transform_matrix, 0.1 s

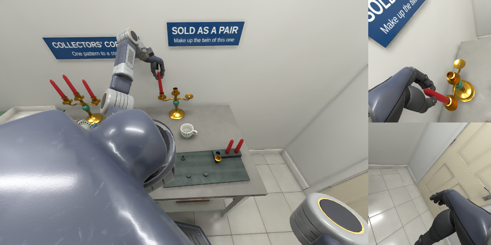R 398 -338 192, 0 0 -100, 100 0 0, 96, tips 15 -12 123, 21 106 124, 4 106 125, -13 107 122, -28 104 102. L 369 737 298, 2 -3 -100, -97 -25 -2, 10, tips 14 -33 125, 24 -59 126, 6 -57 125, -10 -43 56, -22 -41 51. Base. Head 55 46. Camera 79 68 664, 39 57 -72, 82 -57 0
right matrix: 0.000 1.000 -0.003 0.398 1.000 0.000 0.000 -0.338 0.000 -0.003 -1.000 0.192; gripper: 0.096; thumb: 0.015 -0.012 0.123; index: 0.021 0.106 0.124; middle: 0.004 0.106 0.125; ring: -0.013 0.107 0.122; little: -0.028 0.104 0.102
left matrix: 0.248 -0.969 0.023 0.369 -0.968 -0.248 -0.025 0.737 0.030 -0.016 -0.999 0.298; gripper: 0.010; thumb: 0.014 -0.033 0.125; index: 0.024 -0.059 0.126; middle: 0.006 -0.057 0.125; ring: -0.010 -0.043 0.056; little: -0.022 -0.041 0.051
base: 0.000 0.000 0.000
head: 0.962 0.804

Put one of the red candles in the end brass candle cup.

right matrix: 0.000 1.000 -0.002 0.398 1.000 0.000 0.001 -0.338 0.001 -0.002 -1.000 0.192
left matrix: 0.247 -0.969 0.025 0.369 -0.968 -0.248 -0.028 0.738 0.034 -0.017 -0.999 0.288; gripper: 0.000; thumb: 0.016 -0.042 0.122; index: 0.023 -0.052 0.123; middle: 0.006 -0.055 0.124; ring: -0.011 -0.043 0.056; little: -0.021 -0.041 0.052
